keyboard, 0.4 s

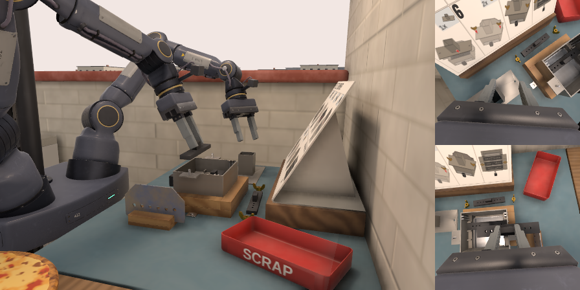R -53 142 753, 44 89 -13, -28 0 -96, 30. L 96 171 1001, 25 89 -38, -84 0 -55, 50. Camera 1154, 0 20 98, 100 -1 0

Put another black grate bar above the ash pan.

R> d9 f26 w64 x30 L> w1
